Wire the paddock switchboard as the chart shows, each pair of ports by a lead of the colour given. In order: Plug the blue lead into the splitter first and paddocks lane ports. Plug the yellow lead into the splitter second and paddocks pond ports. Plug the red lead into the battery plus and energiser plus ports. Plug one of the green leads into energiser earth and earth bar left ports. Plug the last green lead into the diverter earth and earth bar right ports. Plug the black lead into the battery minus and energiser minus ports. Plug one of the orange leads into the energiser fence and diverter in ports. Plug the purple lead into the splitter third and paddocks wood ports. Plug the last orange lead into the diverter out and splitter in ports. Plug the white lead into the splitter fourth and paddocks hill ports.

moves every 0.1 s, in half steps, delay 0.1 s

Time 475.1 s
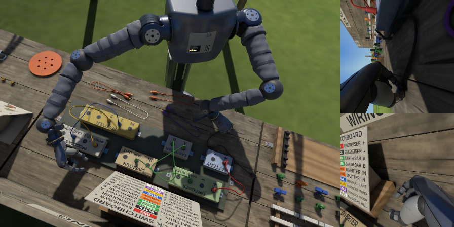C564 R424731297575564484483494402016t515525625i515569626m506543574r490540566l479539560e419685401 L604765359562573527459501591003t514465625i515438627m506457574r490459567l479461559e625677369

Lt502482493i504522491m500500497r500500497l501500497
L500502504t503477491i505527489m500500497r500500497
L500494504m500500497r500500497l501499497
L500480502m500500497r500500497
L500462500t502481493i504521492m500500497r500500497l500500498
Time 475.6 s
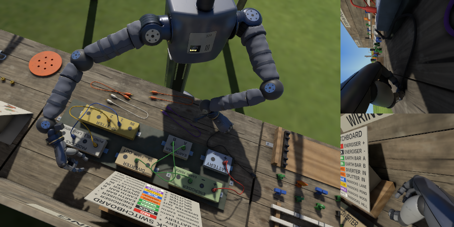C564 R424731297575564484483494402016t515525625i515569626m506543574r490540566l479539560e419685401 L604765359562573527459501591000t515464624i515440626m506456571r490460563l479461556e625677369

L500454500t501488496i502514495m500500497r500500497l500500498
L502468500t501490497i501512496m500500497l500500498
Lm500500497r500499497l500499498
Lm500500497l500499498
L500500500m500500497r500499498
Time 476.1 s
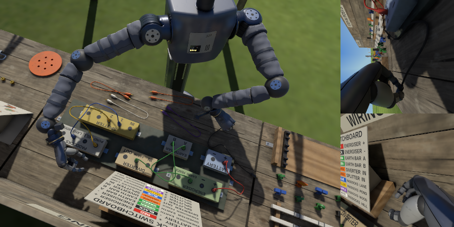C564 R424731297575564484483494402016t515525625i515569626m506543574r490540566l479539560e419685401 L604757359562574528459500591001t515464624i515440626m506456566r490459559l479460553e628672369

hold
Re504514502 Lt502488496m500499498r499499498l500499499
Re508526504
Re510532502
Re512532501
